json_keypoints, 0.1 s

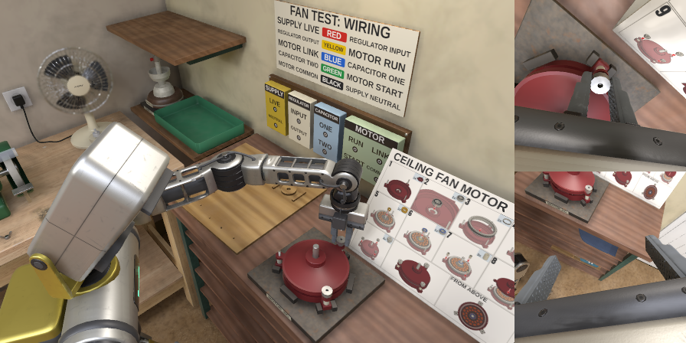R 269 -259 263, 66 46 -59, 74 -52 42, 110. L 592 107 86, 0 0 -100, 78 -63 0, 23. Base. Camera 267 -515 831, 15 78 -60, 97 -24 -7
{"right": {"points": [189.8, -315.1, 333.7, 220.5, -225.6, 235.4, 317.2, -293.1, 290.0]}, "left": {"points": [591.4, 106.8, 205.9, 608.4, 93.3, 86.0, 574.9, 120.1, 85.9]}, "base": [0.0, 0.0, 0.000]}

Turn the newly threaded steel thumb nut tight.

{"left": {"points": [591.5, 106.9, 206.1, 595.8, 97.6, 86.1, 587.6, 115.9, 86.1]}}
